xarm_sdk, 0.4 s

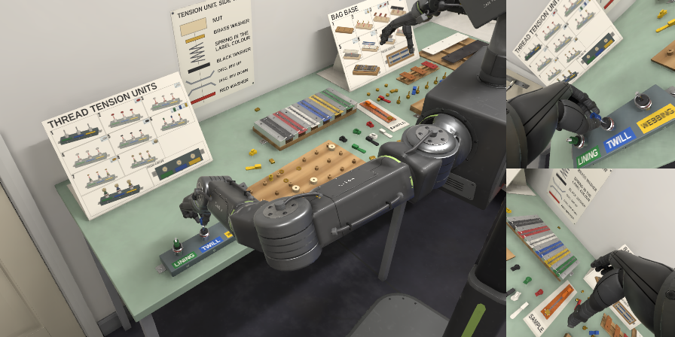R 442 -358 291, 0 0 -100, 100 0 0, 81, tips 13 -10 103, 18 89 104, 3 90 105, -11 90 102, -24 88 86. L 502 424 92, 0 0 -100, -100 8 0, 5, tips 12 -30 105, 21 -48 106, 5 -48 105, -8 -35 50, -18 -34 45. Base. Camera -157 873 933, 54 -53 -65, -72 -69 -4
right.set_servo_cartesian([441.5, -357.8, 291.3, -179.9, -0.1, 90.0])
right.set_gripper_position(850)
right.move_thumb(12.5, -10.4, 103.3)
right.move_index(17.7, 89.0, 104.3)
right.move_middle(3.3, 89.6, 105.3)
right.move_ring(-10.5, 89.9, 102.2)
right.move_little(-23.7, 87.8, 85.8)
left.set_servo_cartesian([501.7, 423.6, 92.4, -179.9, 0.0, -94.7])
left.set_gripper_position(52)
left.move_thumb(12.2, -30.1, 104.8)
left.move_index(20.5, -47.6, 105.6)
left.move_middle(5.0, -47.6, 105.5)
left.move_ring(-8.4, -34.7, 49.7)
left.move_little(-18.4, -33.8, 44.8)
base.move(0.0, 0.0, 0.0)

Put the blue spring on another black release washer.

right.set_servo_cartesian([441.5, -357.8, 291.2, -179.8, -0.1, 90.0])
left.set_servo_cartesian([501.1, 424.2, 81.4, -180.0, 0.0, -94.6])
left.set_gripper_position(0)
left.move_thumb(12.8, -36.6, 102.4)
left.move_index(19.6, -44.1, 104.4)
left.move_middle(4.9, -44.6, 104.2)
left.move_ring(-8.5, -34.8, 49.7)
left.move_little(-18.2, -33.8, 44.7)
base.move(0.1, 0.0, 0.0)
